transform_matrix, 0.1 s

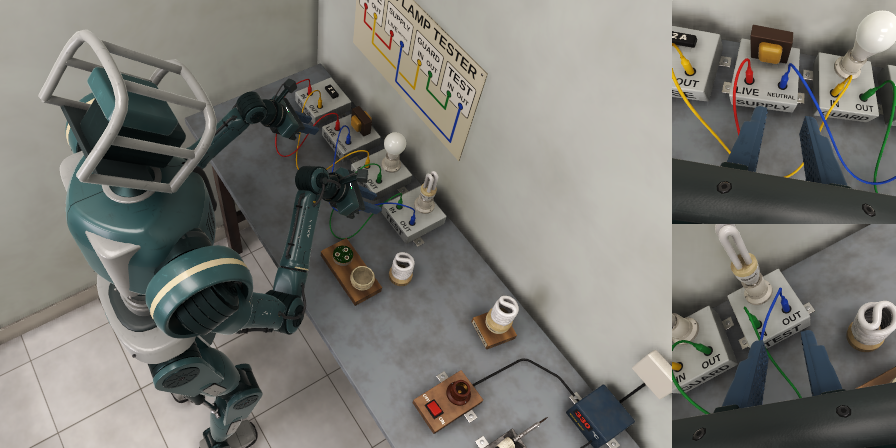R 541 -48 173, 71 -22 -67, -29 -96 0, 32. L 530 247 174, 75 -5 -66, -7 -100 0, 32. Base. Camera -36 -734 1459, 31 44 -84, 86 -51 4
right matrix: 0.638 -0.295 0.711 0.541 -0.200 -0.956 -0.217 -0.048 0.744 -0.004 -0.669 0.173; gripper: 0.032
left matrix: 0.657 -0.070 0.751 0.530 -0.049 -0.998 -0.049 0.247 0.752 -0.005 -0.659 0.174; gripper: 0.032
base: 0.000 0.000 0.000

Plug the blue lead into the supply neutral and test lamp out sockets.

done
